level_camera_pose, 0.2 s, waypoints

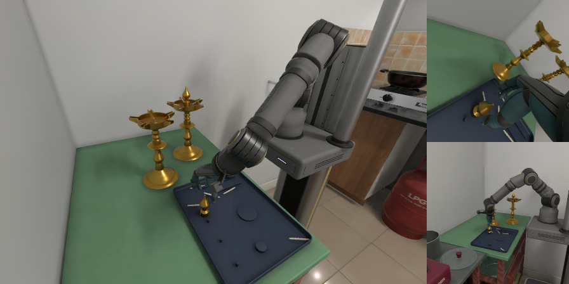R -10 380 399, 0 100 0, -71 0 70, 49, tips 12 8 104, 18 69 105, 3 70 105. Base. Camera 467, 2 48 88, 100 -4 0
R497595350500600500429500570049t500500500i500500500m500500500 B500500500

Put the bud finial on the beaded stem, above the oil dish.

R497601350500600500429500570041t500505500i500495500m500495500
